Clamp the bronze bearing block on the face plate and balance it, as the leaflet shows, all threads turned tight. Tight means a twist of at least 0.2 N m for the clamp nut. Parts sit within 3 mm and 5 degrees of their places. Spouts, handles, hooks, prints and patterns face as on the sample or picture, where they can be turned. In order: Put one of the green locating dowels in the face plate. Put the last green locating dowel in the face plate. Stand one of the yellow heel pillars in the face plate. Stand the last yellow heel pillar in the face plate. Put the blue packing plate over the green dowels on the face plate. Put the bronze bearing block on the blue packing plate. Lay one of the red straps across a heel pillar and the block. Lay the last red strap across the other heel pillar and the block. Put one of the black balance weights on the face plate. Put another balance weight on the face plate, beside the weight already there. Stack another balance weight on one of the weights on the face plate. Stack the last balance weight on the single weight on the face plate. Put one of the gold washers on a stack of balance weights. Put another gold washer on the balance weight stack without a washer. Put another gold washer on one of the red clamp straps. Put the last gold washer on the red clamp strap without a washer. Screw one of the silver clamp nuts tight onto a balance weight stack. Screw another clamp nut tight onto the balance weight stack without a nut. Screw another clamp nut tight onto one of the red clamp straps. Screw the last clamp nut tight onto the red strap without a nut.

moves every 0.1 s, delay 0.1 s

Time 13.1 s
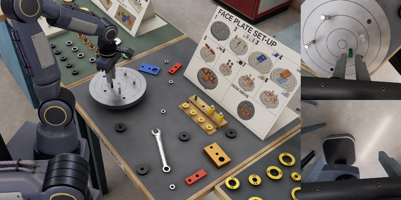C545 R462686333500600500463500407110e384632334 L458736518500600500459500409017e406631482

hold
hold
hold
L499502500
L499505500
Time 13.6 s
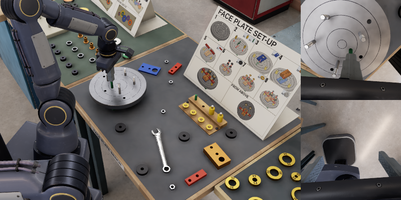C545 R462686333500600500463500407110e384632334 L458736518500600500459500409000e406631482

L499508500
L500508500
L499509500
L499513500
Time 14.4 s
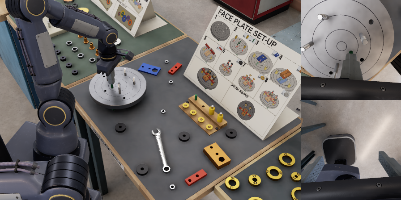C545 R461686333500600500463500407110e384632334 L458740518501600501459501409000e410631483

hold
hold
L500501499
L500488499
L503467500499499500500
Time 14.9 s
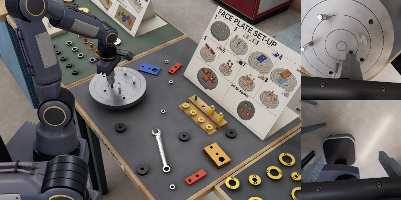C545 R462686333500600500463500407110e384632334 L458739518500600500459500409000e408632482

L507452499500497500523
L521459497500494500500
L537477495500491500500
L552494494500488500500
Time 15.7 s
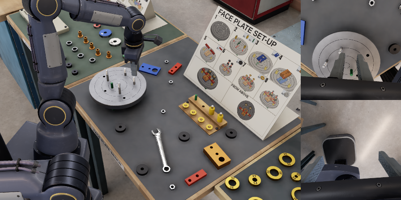C545 R462686333500600500463500407110e384632334 L489725514499600500483500401023e429631485

L561509493500486499500
L559509494500486499500
L559509494500485499500
L560509493500485499500
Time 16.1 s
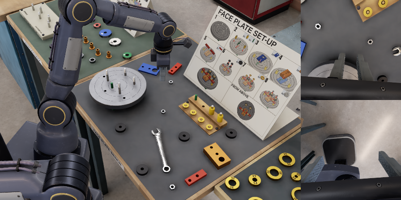C545 R462686333500600500463500407110e384632334 L511729512499600500501500400023e447635484

L557510493500486499500
L548515495500489499500
L537520496500491499500
L521523498
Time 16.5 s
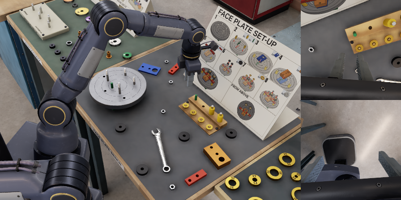C545 R462686333500600500463500407110e383632334 L537735508500600500522500402023e472648481

L508522499501498500500
L501513500501499500500
hold
L499499501500500499500
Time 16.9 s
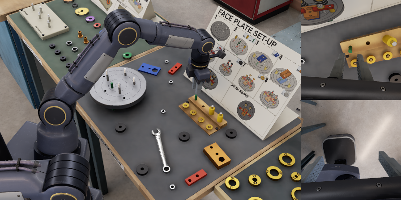C545 R462686333500600500463500407110e383632334 L541743508499600500525500403023e475652481

hold
L499500500
L499506500
L500513501
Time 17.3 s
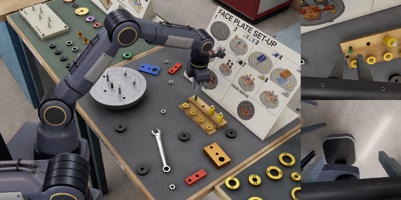C545 R462686333500600500463500407110e383632334 L542743508500600500525500403023e476652481

L500518501
L499518501
L499516500
L499510500
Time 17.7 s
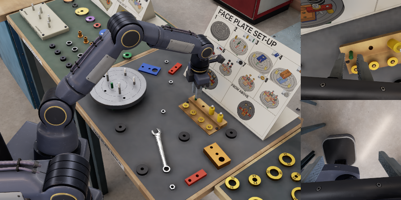C545 R462686333500600500463500407110e383632334 L542751509500600500525500403023e478655482

L499505499
hold
hold
L499499500500500500477
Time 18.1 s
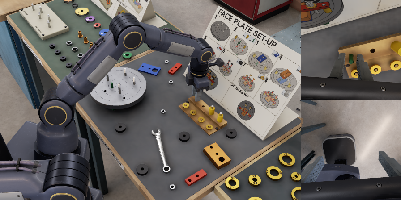C545 R462686333500600500463500407110e383632334 L542753509500600500525500403023e479655482

hold
hold
hold
hold
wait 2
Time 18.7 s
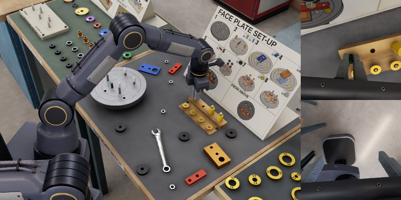C545 R462686333500600500463500407110e383632334 L542753509500600500525500403007e479656482

hold
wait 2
L498488500
L496475500
L486462500
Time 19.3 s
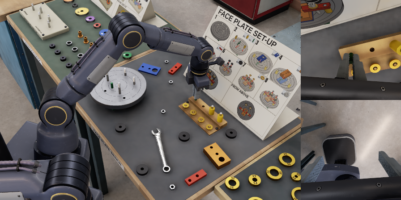C545 R462686333500600500463500407110e383632334 L542750509500600500525500403007e478655482

L473457501
L458462502
L447472502
L442479502
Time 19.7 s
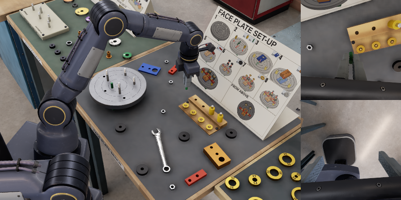C545 R462686333500600500463500407110e383632334 L529735509500600500525500403007e466644482

L441481502
L440482503
L441483503
L441483503
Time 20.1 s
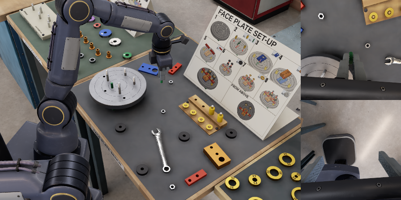C545 R462686333500600500463500407110e384632334 L504727511501600500525500403007e442634484

L441483502
L440482502
L441482503
L439482503
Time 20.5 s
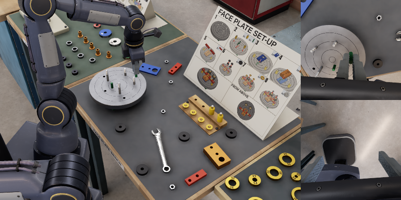C545 R462686333500600500463500407110e384632334 L477719512501600500525500403007e409632485

L442484503e439513493
L449493503
L460504502
L472515501
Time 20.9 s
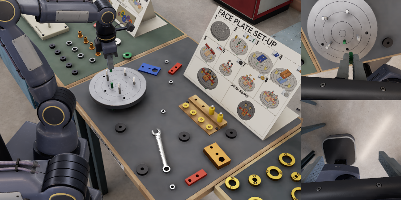C545 R461686333500600500463500407110e384632334 L456716513500600500525500403007e387637481

L485521501
L494526501
L498527500
L499527500
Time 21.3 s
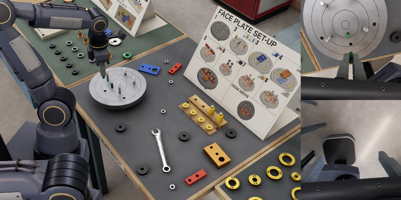C545 R461686333500600500463500407110e384632334 L452725513500600500525500403007e387637481

L499526500
L500525500
L500522500
L500513500
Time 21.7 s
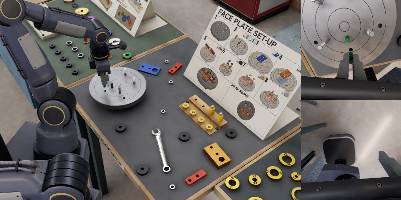C545 R462686333500600500463500407110e384632334 L452738513500600500525500403007e395635483

hold
hold
hold
L499503500
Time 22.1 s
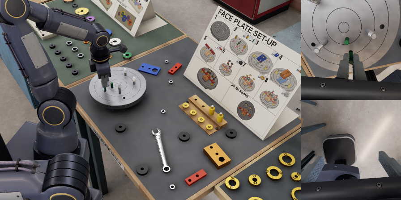C545 R462686333500600500463500407110e384632334 L452739513500600500525500403007e396634483

L499506500
L499507500
L500506500
L500504500
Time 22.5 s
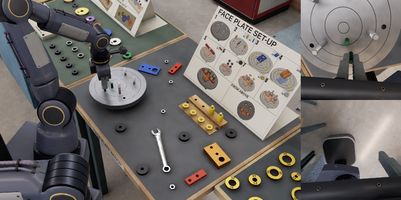C545 R462686333500600500463500407110e384632334 L452741513500600500525500403007e398634484

hold
hold
L499504500
L499506500500500500510
L500506500500500500509
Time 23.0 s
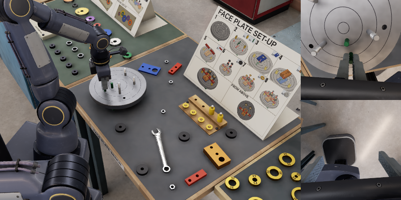C545 R461686333500600500463500407110e384632334 L452742513500600500525500403007e399634484

hold
hold
L499498499
L499492499
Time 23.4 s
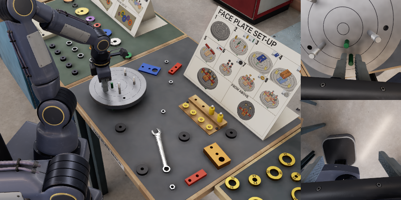C545 R462686333500600500463500407110e384632334 L452743513500600500525500403016e400634484

L499486500
L499483501
L499483500
L500490500
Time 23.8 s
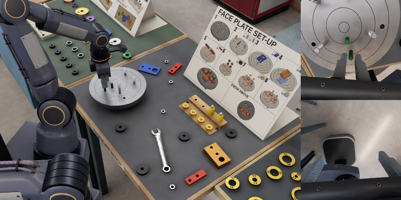C545 R462686333500600500463500407110e384632334 L452737513500600500525500403016e394635483

L500496500
hold
L499500500500500500484
hold
hold
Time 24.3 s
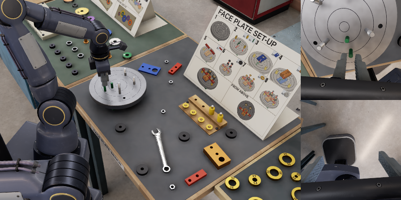C545 R462686333500600500463500407110e384632334 L452736513500600500525500403016e394635482

hold
hold
hold
hold
L500502500
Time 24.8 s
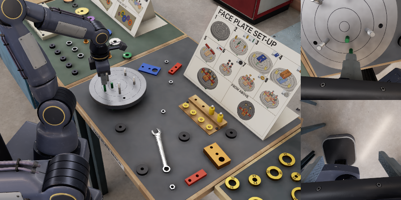C545 R462686333500600500463500407110e384632334 L452736513500600500525500403000e394635482

L499505500
L499508499
L499508499
L499509500
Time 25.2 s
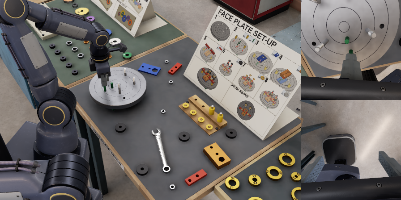C545 R461686333500600500463500407110e384632334 L452738513500600500525500403000e395634483

L499512500
L499514500
L499514500
L499513499
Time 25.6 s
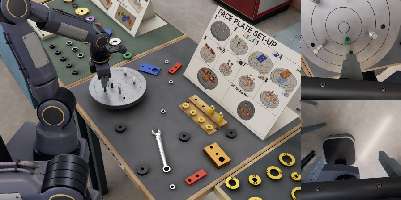C545 R461686333500600500463500407110e384632334 L452740513500600500525500403000e397634483

hold
hold
L499502499
L500489499
L503469499
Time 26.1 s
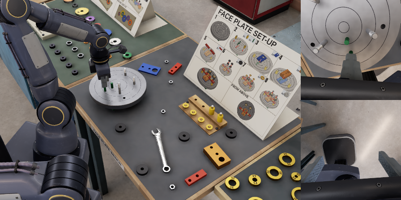C545 R461686333500600500463500407110e384632334 L451740513500600500525500403000e397634483

L507453498500501500531
L519458495500503500500
L534472492500505500500
L548488489499507500500
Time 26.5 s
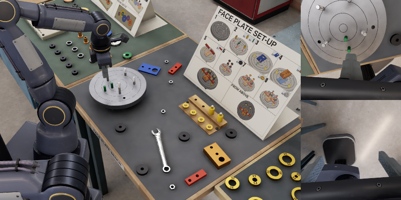C545 R461685333500600500463500407110e384632334 L457724512500600500522500403012e393635483

L554499488499508500500
L558504487500509500500
L559505486500509499500
L557505486500508499500
